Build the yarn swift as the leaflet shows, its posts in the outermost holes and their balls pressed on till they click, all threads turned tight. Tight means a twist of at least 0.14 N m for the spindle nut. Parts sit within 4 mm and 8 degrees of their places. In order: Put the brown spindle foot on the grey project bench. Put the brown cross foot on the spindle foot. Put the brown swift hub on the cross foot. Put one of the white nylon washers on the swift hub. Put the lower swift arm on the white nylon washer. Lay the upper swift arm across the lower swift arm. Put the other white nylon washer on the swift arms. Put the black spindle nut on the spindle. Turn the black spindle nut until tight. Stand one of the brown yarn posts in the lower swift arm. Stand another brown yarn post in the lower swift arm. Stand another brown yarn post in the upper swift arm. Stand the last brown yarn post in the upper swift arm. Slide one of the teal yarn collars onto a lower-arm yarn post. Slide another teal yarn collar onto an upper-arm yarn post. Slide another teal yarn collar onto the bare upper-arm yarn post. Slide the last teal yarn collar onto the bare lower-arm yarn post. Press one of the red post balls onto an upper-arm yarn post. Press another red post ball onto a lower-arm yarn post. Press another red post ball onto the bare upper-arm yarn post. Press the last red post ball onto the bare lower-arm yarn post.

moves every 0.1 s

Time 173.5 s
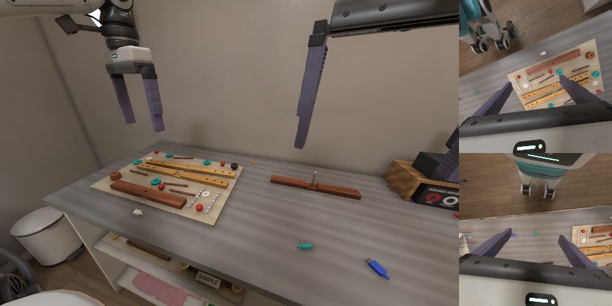C526 R541521292500600500416500555128e570477227 L443529353500600500416500555128e409485290 E533526

hold
R500498500 L500498500
R500493500e500493500 L500493500e500493500
R500486500e500484500 L500486500e500484500
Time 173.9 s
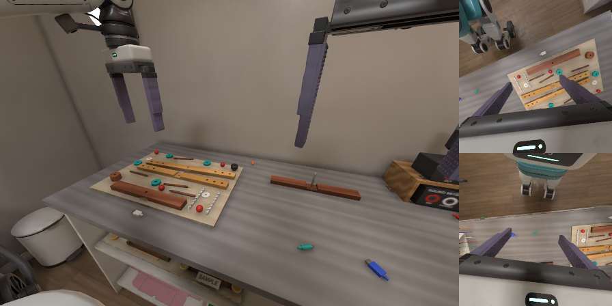C526 R541521292500600500416500555128e569478227 L443529353500600500416500555128e409486290 E533526

R500479500e500479500 L500479500e500479500
R500474500e499479501 L500474500e502478500
R500475500e499480501 L500475500e502478500
R500479500e500480500 L500479500e500480500
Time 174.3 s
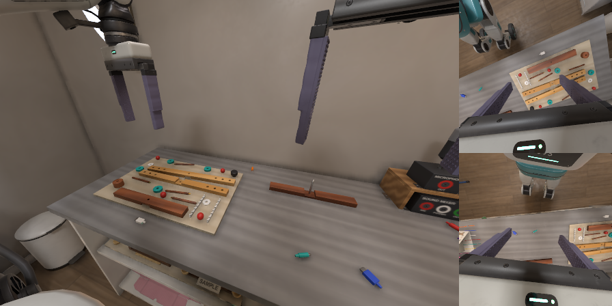C526 R541519292500600500416500555128e569478227 L443528353500600500416500555128e409486290 E533526

R500480500e500480500 L500480500e500480500
R500480500e500480500 L500480500e500480500
R500481500e500480500 L500480500e500480500
R500480500e500480500 L500481500e500480500
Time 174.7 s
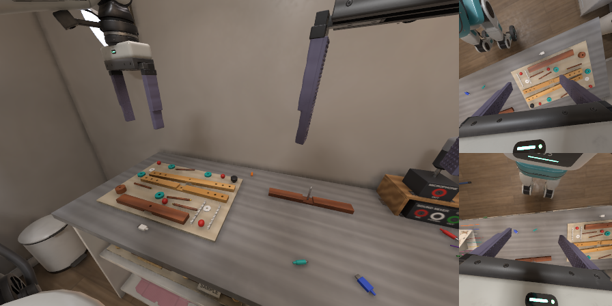C526 R541519292500600500416500555128e569478227 L443527353500600500416500555128e409486290 E533526

R500481500e500480500 L500481500e499480500
R500481500e500480500 L500481500e499480500
R500482500e501480500 L500482500e499481500
R500486500e502480499 L500486500e497482500
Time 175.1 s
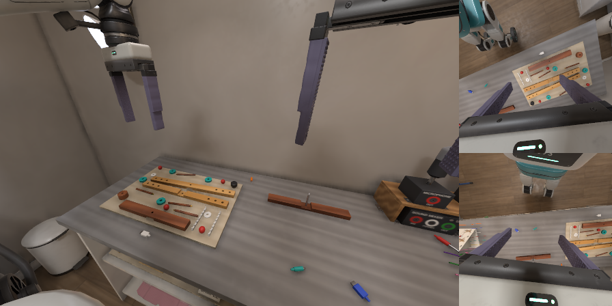C526 R541520292500600500416500555128e569478227 L443528353500600500416500555128e409486290 E533526

R500493500e502487499 L500493500e497489500
hold
hold
hold
hold
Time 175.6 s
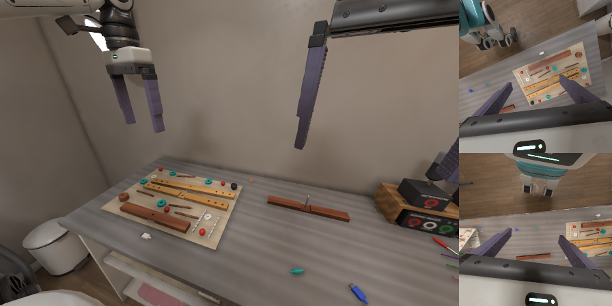C526 R541521292500600500416500555128e570477227 L443530353500600500416500555128e408486290 E533526

L500499500
B498500505
B493500517
B487500531
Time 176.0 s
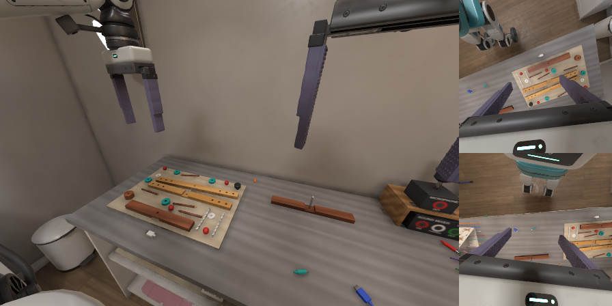C526 R541521292500600500416500555128e570477226 L443529353500600500416500555128e409485291 E533526

L497499498 B481499545
R498499500 B476499556
L498500499 B473498565
B471498569
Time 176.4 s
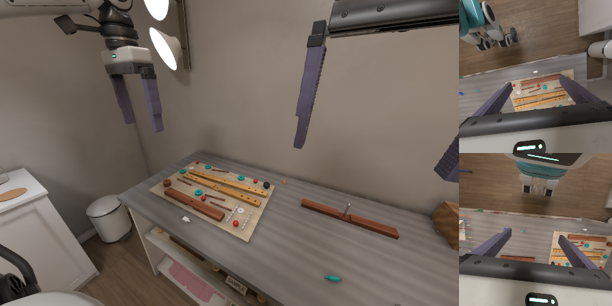C526 R541521292500600500416500555128e571477226 L442530353500600500416500555128e411486293 E533526

B471498571
B472498569
R500500500 B474498564
B477499555
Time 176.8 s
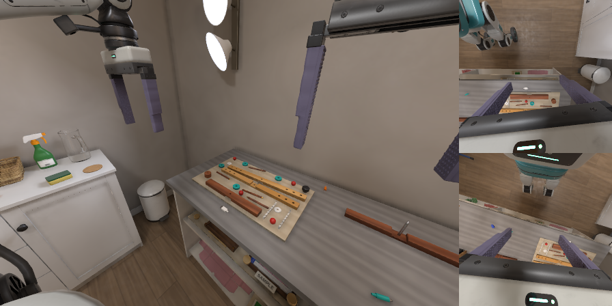C526 R541521292500600500416500555128e570477226 L442529353500600500416500555128e411486293 E533526

B481500544
R501500500 B487500531
L502500501 B494499517
B500500507
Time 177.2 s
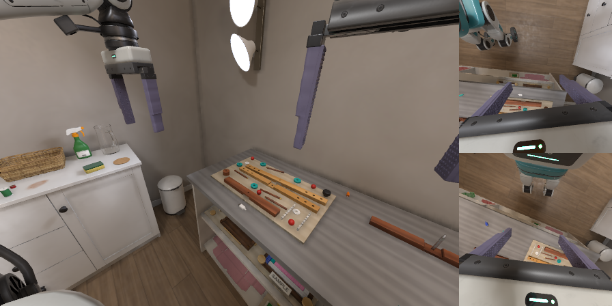C526 R541521292500600500416500555128e570477227 L442529353501600500416500555128e408486290 E533526

R503501501 L503500501 B506500510
B513500522
B519501535
L499500501 B524501546
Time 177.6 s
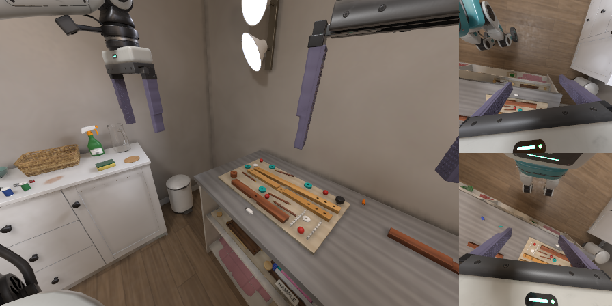C526 R541521292500600500416500555128e569477224 L443529353500600500416500555128e409486291 E533526

R499500501 B528501555
L499500500 B533502563
B536503569
B538503573
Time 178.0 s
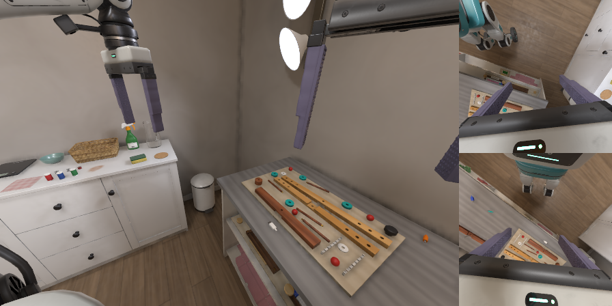C526 R541521292500600500416500555128e569477227 L442529353500600500416500555128e408486290 E533526

B539503575
B539503576
B538502574
B536502569
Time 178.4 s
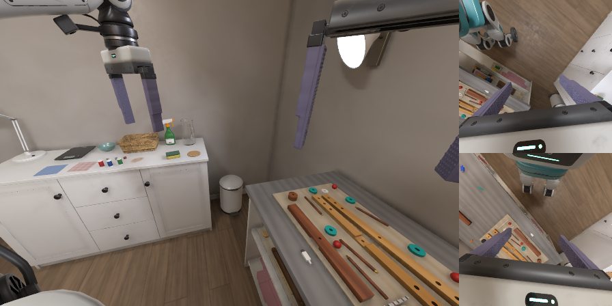C526 R541521292500600500416500555128e568477223 L442529353500600500416500555128e409486290 E533526

B533502563
B529502556
B525501547
B519501537
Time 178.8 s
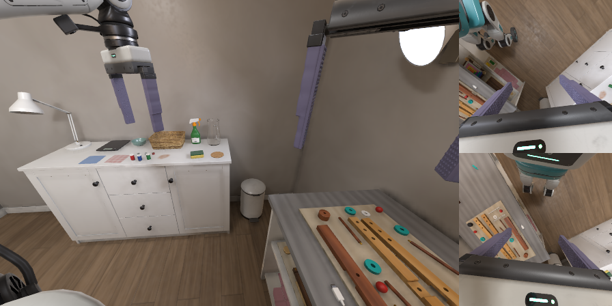C526 R541521292500600500416500555128e569477225 L442529353500600500416500555128e409486290 E533526

B513500526
L501500499 B507500513
B502500502
R501500499 B500500494
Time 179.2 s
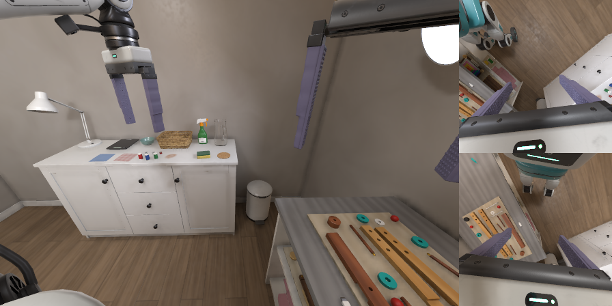C526 R541521292500600500416500555128e569477227 L443529353500600500416500555128e408486290 E533526

L500499500 B499500488
B500500482
B500500477
R501500500 L501501501 B500500471
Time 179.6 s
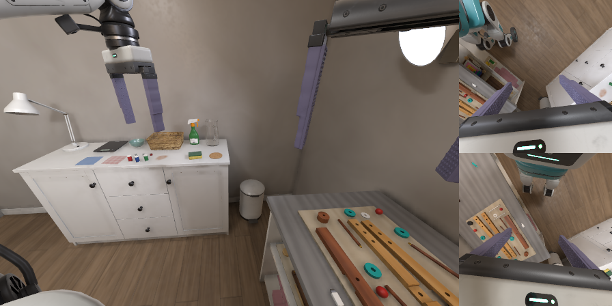C526 R541521292500600500416500555128e569477227 L443529353500600500416500555128e408485289 E533526

B500500466
B501500460
B501500455
L501500500 B500500450
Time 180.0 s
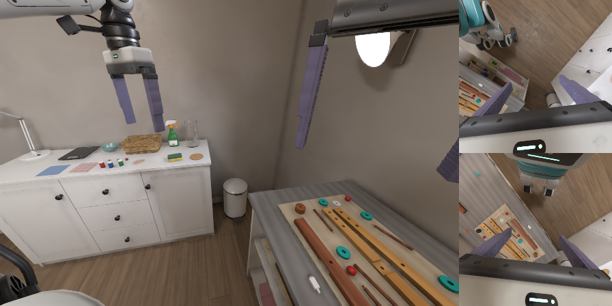C526 R542521292500600500416500555128e569477228 L443530353500600500416500555128e407485289 E533526

B500500445
B500500441
B500500437
R501500500 B500500433
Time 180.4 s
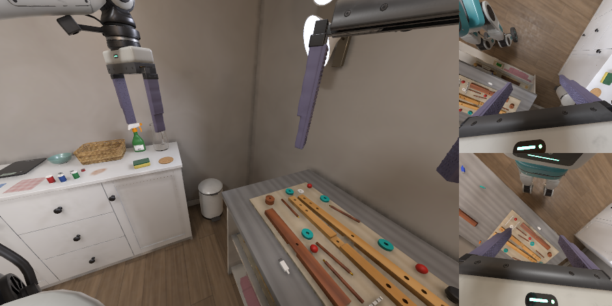C526 R542521292500600500416500555128e569477228 L443529353500600500416500555128e407485288 E533526

B500500429
L501499500 B500500426
B500500424
B500500422
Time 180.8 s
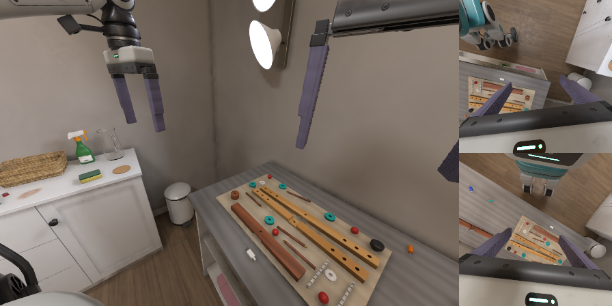C526 R542521292500600500416500555128e570477226 L443529353500600500416500555128e409485290 E533526

B500500420
B500500418
B500500417
B500500416
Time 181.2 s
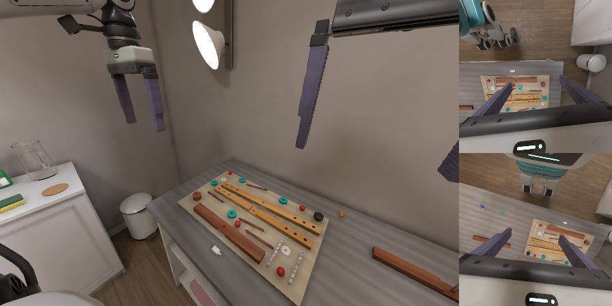C526 R542521292500600500416500555128e569477229 L443529353500600500416500555128e407485288 E533526

B500500416
B500500417
B500500418
B500500418
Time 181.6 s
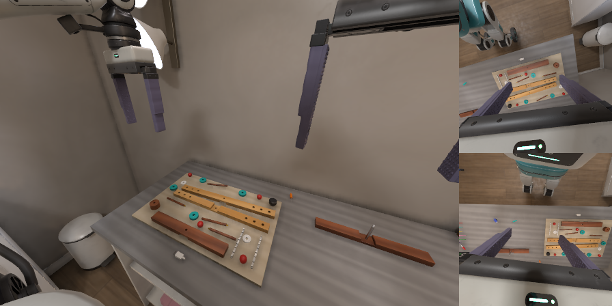C526 R542521292500600500416500555128e570477226 L443529353500600500416500555128e409485290 E533526

B500500419
B500500422
B500500425
B500500427
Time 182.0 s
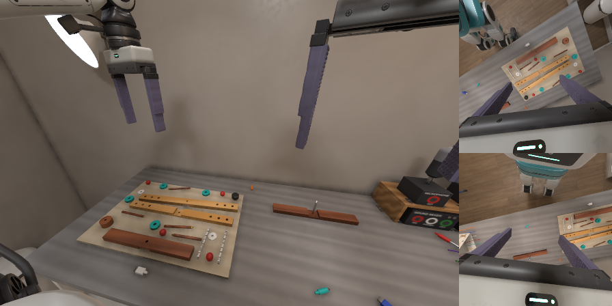C526 R542521292500600500416500555128e570477229 L443529353500600500416500555128e407485288 E533526

B500500430
B500500433
B500500437
B500500442
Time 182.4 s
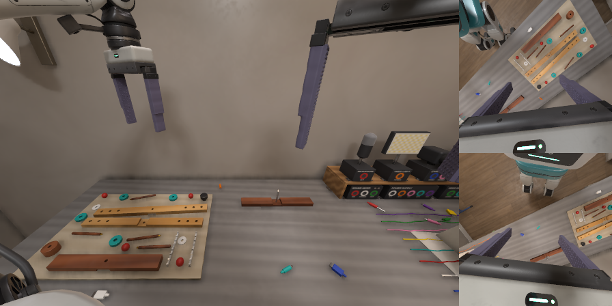C526 R542521292500600500416500555128e570477228 L443529353500600500416500555128e407485289 E533526

B500500446
B500500450
L499500500 B500500456
R499500500 B500500461
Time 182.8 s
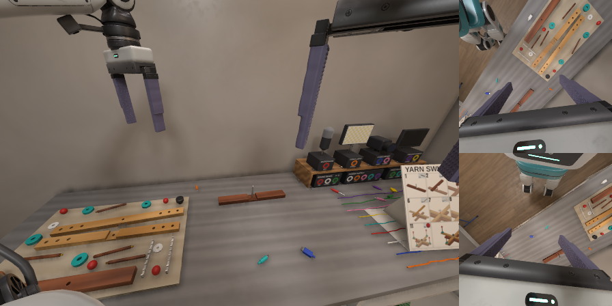C526 R542521292500600500416500555128e570477228 L443529353500600500416500555128e408485289 E533526

B500500466
B500500472
B500500478
L499500499 B500500483
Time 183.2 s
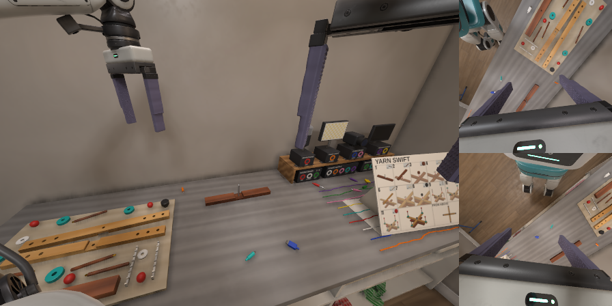C526 R541521292500600500416500555128e570477227 L443529353500600500416500555128e408485290 E533526

B500500489
L499501500
hold
hold
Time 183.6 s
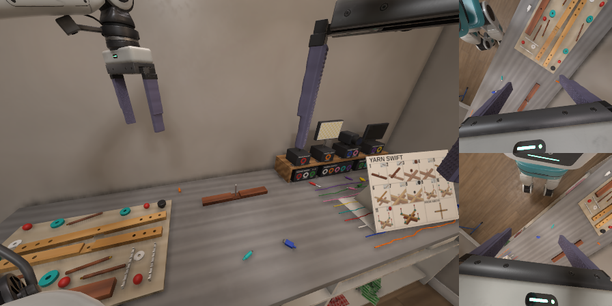C526 R542521292500600500416500555128e570477226 L443529353500600500416500555128e409486290 E533526

hold
R500500500
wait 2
E506502
E527512
E558525
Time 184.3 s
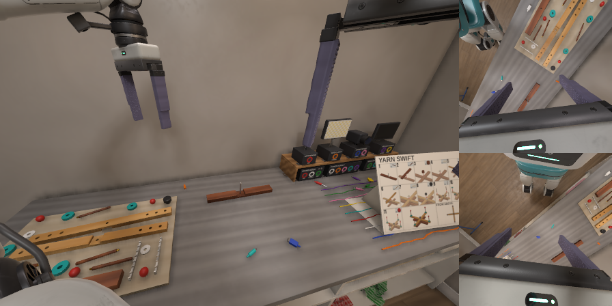C527 R545521290500600500420500560128e569477223 L450529356500600500420500560128e412485296 E537528

E587538
E601544
E594541
E568530
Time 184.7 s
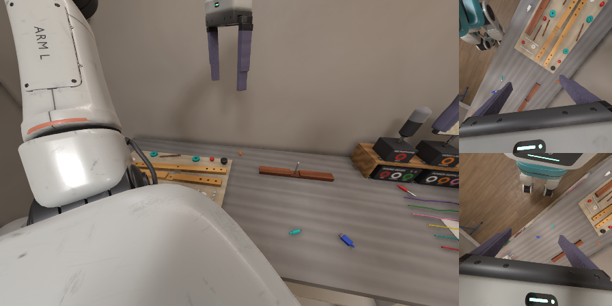C537 R566517269500600500450500587128e562473198 L505525368500600500450500587128e447481327 E560538

hold
hold
hold
hold
hold
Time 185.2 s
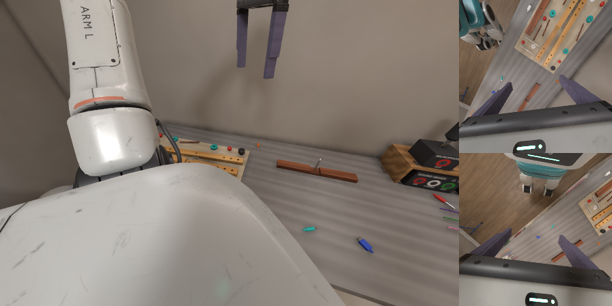C540 R569516263500600500458500591128e559472193 L517524367500600500458500591128e455480332 E565540

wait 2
L499500501
L498501504500500499500
L495504509499499497500
L491507515498499495500e487509505
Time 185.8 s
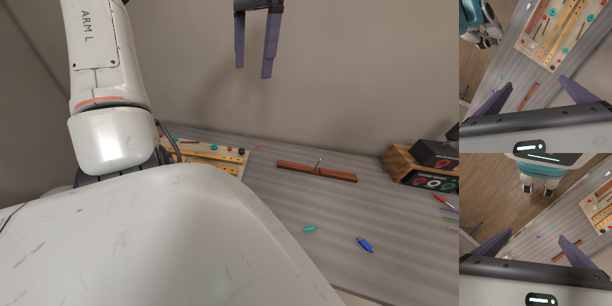C539 R569516263500600500458500591128e559472193 L516526370503600499457502590128e454482333 E565540

L487510520498499493500e482512505
L485515524498499491500e478517508
L484520528498500489500e476522510
L484527531498501489500e476527512
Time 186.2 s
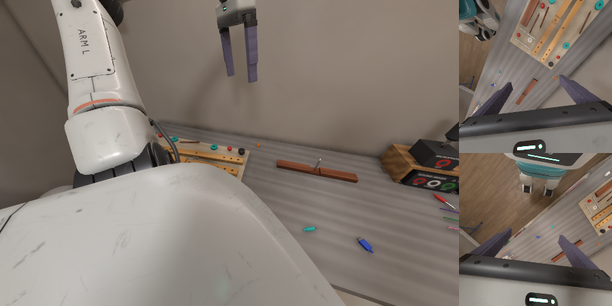C540 R569516263500600500458500591128e559472193 L509533381518598496458512590128e445489337 E565540

L485534531498501488500e476532513
L489542530497502487500e478537514
L495550528497504487500e483542516
L504556524498505488500
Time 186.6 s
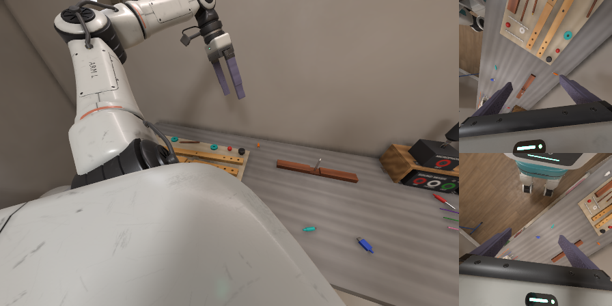C540 R569516263500600500458500591128e559472193 L505553394537592490466524591128e436506343 E565540

L514561518499508488500
L525564512500510488500e502550517
L536564505500511490500e511551517
L545561497500511492500e520545517
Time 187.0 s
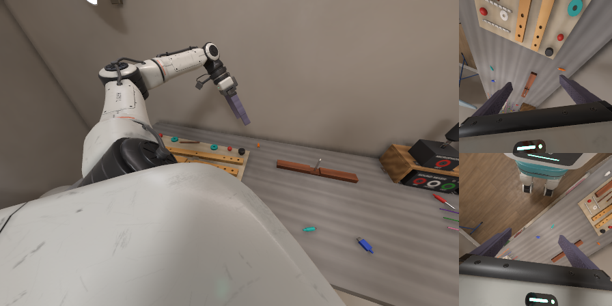C540 R569516263500600500458500591128e559472193 L519581398550584481485530594128e437528351 E565540

L551557491499509495500
L553551487499508499500e536537515
L555543484499508501500e543529512
L558533481501508502500e546521509
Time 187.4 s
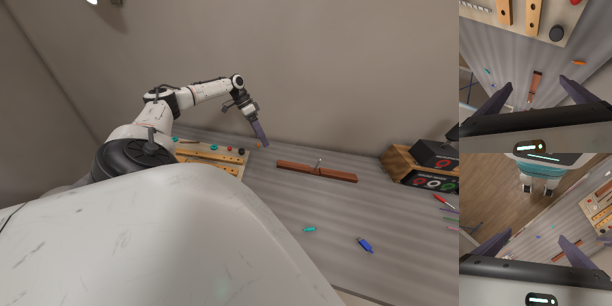C540 R569516263500600500458500591128e559472193 L543602392549583473499532595128e453545357 E565540

L558525480504509503500e547513506
L557517479506510503500e550508504
L554509481508510503500e548501501
L550503483509509503500e544495498
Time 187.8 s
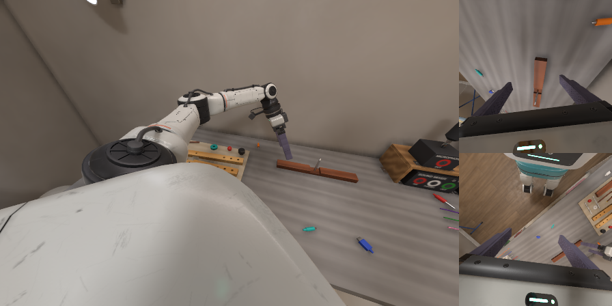C540 R569516263500600500458500591128e559472193 L564609384541587473511525596128e475548359 E565540

L545497486510508502500e540491497
L540493488511508502500e536491495
L534490491511507502500e530489494
L529489493510506501500e525489494
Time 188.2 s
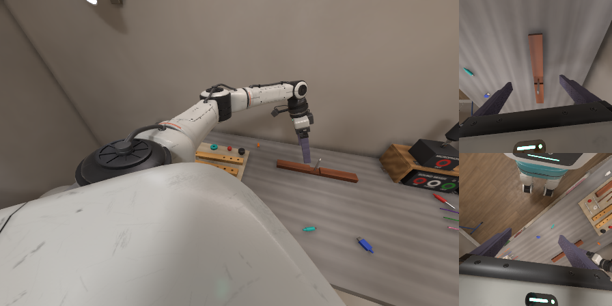C540 R569516263500600500458500591128e559472193 L584606378534593484523508597128e492544357 E565540

L523490496508504501500e520489494
L517492497506503501500e516490495
L511494498504502500500
L505496499502501500500
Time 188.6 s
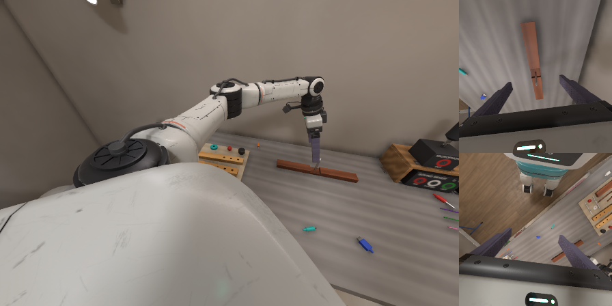C540 R569516263500600500458500591128e559472193 L591602377533594490527501596128e499540355 E565540

hold
L500500500
hold
hold
L498509501500500500460
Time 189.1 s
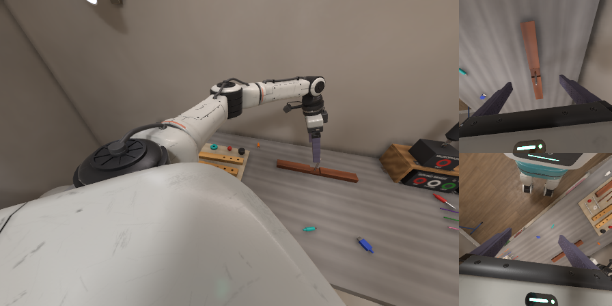C540 R569516263500600500458500591128e559472193 L591602377533594490527500596128e499540355 E565540

L497519501500500500460
L498528501500500500460
L499531501500500500460
L500527500500500500461
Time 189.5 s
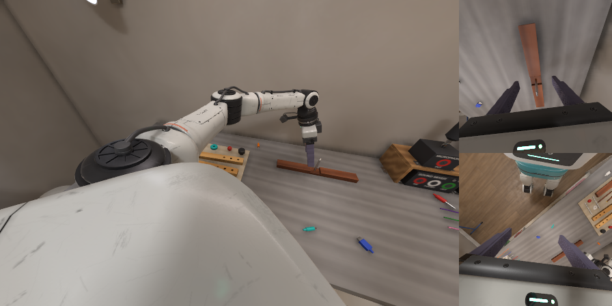C540 R569516263500600500458500591128e559472193 L590615377532594490527501596088e499545355 E565540

L500520500
L501512499
L503507499
L503503499
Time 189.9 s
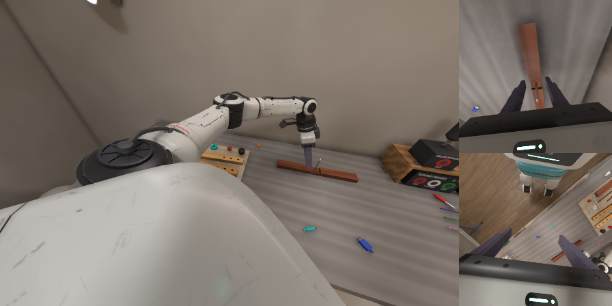C540 R569516263500600500458500591128e559472193 L591619377533594490527500596053e500548354 E565540

hold
hold
L501509500
L502517499501501500500
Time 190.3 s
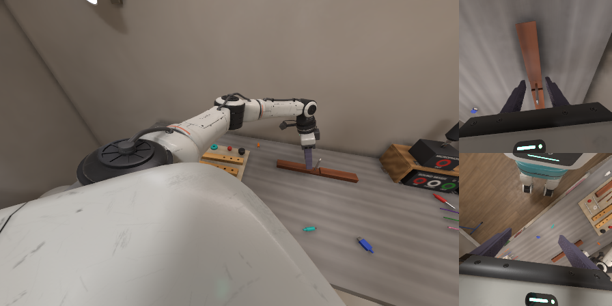C539 R569516263500600500458500591128e559472193 L591622377532594490527500596053e501548354 E565540

L501521499
L501520500
L500516500e504503498
L500510500e501501499
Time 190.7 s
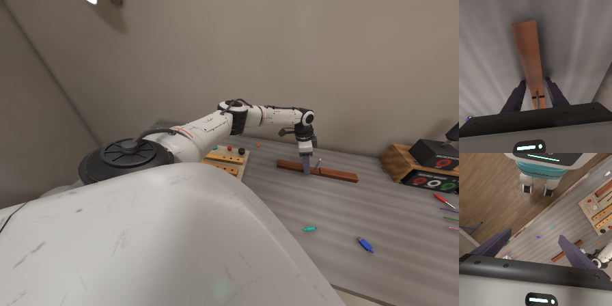C540 R569516263500600500458500591128e559472193 L591630377532594491528500596053e502552352 E565540

L500505500
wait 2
L500501500500500500460
L500501500500500500460
L500501500500500500460
hold
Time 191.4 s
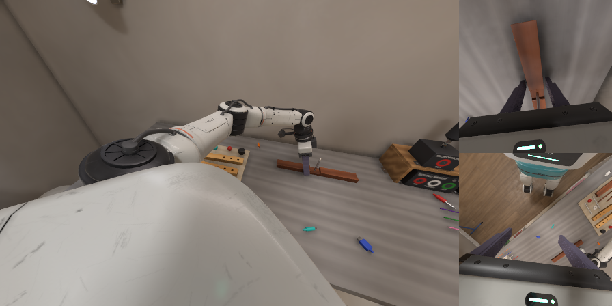C540 R569516263500600500458500591128e559472193 L592630377533594491528500596053e503552352 E565540

L501501501500500499460
L500501501500500499490
L500501501500500500490
L500501501500500500490
